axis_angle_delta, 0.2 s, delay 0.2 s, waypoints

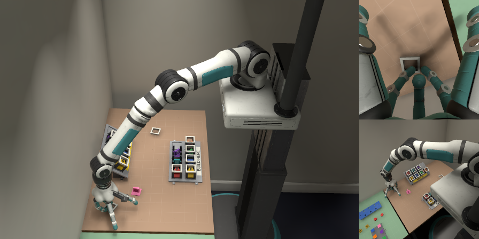R 632 324 884, 0 0 -100, 99 11 0, 84, tips 0 -119 127, 111 -36 129, 7 9 147, 12 -17 93, -15 -6 148. Base. Camera 361 1300 2219, -1 -76 -65, -100 0 3

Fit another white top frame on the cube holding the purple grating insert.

position: -1.3 -1.4 1.5; rotation: -0.97 0.23 -0.03 0.2; gripper: 8.9; thumb: 0.0 0.0 0.0; middle: 0.3 0.6 -0.1; ring: 0.0 0.0 0.0; little: -0.2 0.0 -0.1
base: 0.0 0.0 0.0
